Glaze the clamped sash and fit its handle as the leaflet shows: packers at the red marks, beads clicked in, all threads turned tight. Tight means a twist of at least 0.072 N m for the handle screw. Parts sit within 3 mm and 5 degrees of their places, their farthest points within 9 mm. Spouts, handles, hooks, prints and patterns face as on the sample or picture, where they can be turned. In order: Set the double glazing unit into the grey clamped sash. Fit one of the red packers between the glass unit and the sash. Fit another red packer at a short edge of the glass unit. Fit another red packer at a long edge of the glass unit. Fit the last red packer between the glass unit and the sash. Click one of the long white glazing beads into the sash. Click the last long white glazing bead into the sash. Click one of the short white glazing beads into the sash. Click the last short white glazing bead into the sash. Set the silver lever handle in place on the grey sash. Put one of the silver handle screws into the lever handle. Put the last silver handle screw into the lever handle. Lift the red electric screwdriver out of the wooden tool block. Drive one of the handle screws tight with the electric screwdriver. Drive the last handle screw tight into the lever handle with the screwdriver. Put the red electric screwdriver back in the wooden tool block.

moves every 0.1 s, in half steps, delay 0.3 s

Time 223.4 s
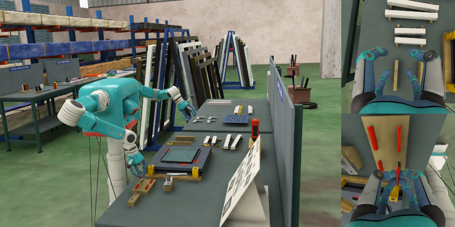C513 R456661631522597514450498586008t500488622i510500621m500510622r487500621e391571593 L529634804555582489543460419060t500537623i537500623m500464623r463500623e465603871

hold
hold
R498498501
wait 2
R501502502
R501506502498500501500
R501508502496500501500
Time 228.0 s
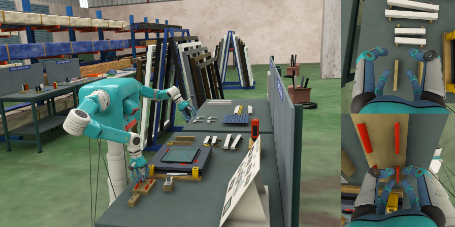C513 R456667632512599507451499587025t500480623i521500623m500520623r481500623e395581593 L529635804555582489543460419060t500537623i537500623m500464623r463500623e465603871

R502496506496500507500
R501496502497500505500
hold
hold
hold
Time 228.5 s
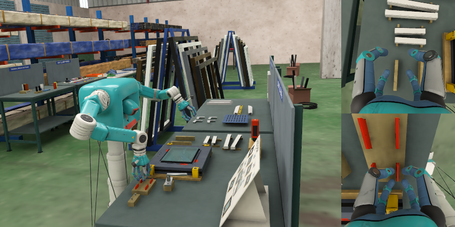C513 R457667633502600502451499587025t500480623i520500623m500520623r481500623e401587593 L530635804555582489543460419060t500537623i537500623m500464623r463500623e465603871

Rt500504500i495500500m500494500r504500500
R499500498
R499502498499500498500i495500500
R498502501t500504500i494500499m500494499r505500500
R498500501t500504501i495500500m500494500
Rt500504500i495500500r505500500
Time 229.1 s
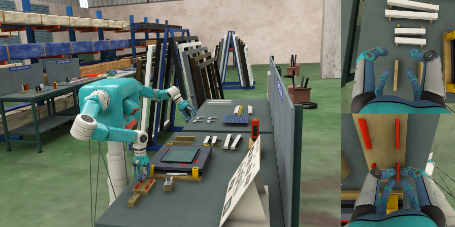C513 R457667633501600501451499587018t500484623i516500623m500516624r484500623e402587593 L529634804555582489543460419060t500537623i537500623m500464623r463500623e465603871

Rt500504500i495500500m500495500r505500500
Rt500501500i497500500m500499499r501500500
Rt500503498i495500497m500494496r504500497
Rm500494497
Ri496500497
Ri497500498m500495498
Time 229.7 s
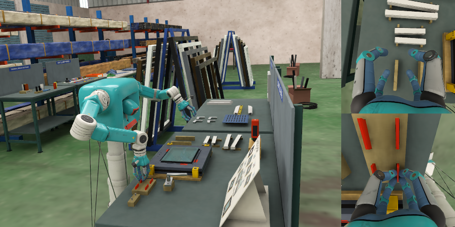C513 R457667633501600501451500587009t500488624i511500624m500511624r488500624e402587594 L529634804555582489543460419060t500537623i537500623m500464623r463500623e465603871

hold
Rr504500499
hold
R500494500
R500490500
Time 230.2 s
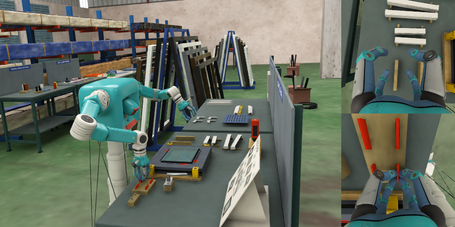C513 R457668633501600501451500587008t500488623i510500623m500510623r488500622e402588594 L529635804555582489543460419060t500537623i537500623m500464623r463500623e465603871

R498482501
R498472501
R501456502
R505440503
R518430511
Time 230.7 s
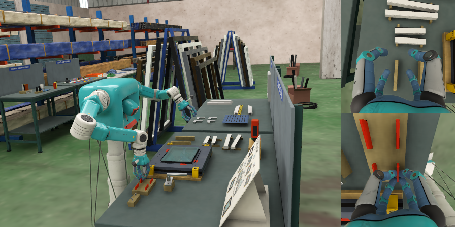C513 R457666633501600501451500587008t500488623i510500623m500510623r488500623e402586593 L529635804555582489543460419060t500537623i537500623m500464623r463500623e465603871

R532428522
R545432545
R554440567
R554452590499500498500
R550462604501500496500
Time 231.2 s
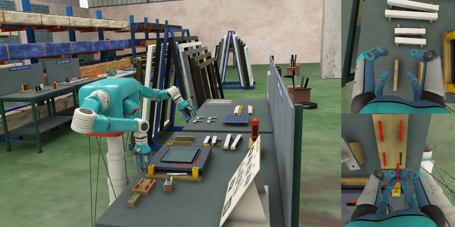C513 R461651636501600501451500587008t500488623i510500623m500510623r488500623e404580593 L529634804556582489543460419060t500537623i537500623m500464623r463500623e465603871

R545474614502500491500
R542486619500500487500
R541494621502500480500
R539496622507502475500
R532500622509500474500r505500498
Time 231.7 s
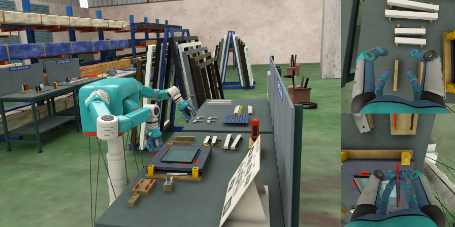C513 R474639659505600501451501587008t500488623i510500623m500510623r488500623e430591600 L529635804555582489543460419060t500537623i537500623m500464623r463500623e465603871

R529506623510500476500
R526512622505500490500
R525518618499500504500
R523528606493500517500e570496608
R522534587490500522500e557488598
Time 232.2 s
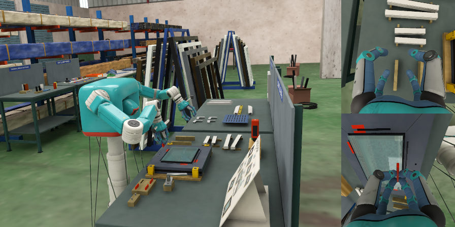C513 R484639689522597506452506587008t500488623i510500623m500510623r488500623e453603621 L529634804555582489543460419060t500537623i537500623m500464623r463500623e465603871

R517534557491500517500
R510530534493500512500
R504522513
R501514504
hold
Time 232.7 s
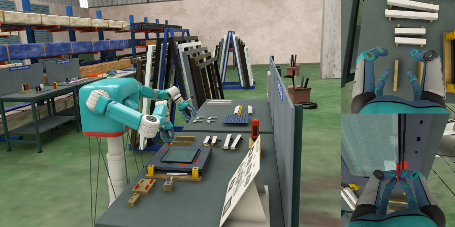C513 R490647716513599501452505587008t500488623i510500623m500510623r488500623e469604647 L530635804555582489543460419060t500537623i537500623m500464623r463500623e465603871

R498500501
hold
hold
R496502499
R496504499
R496506499
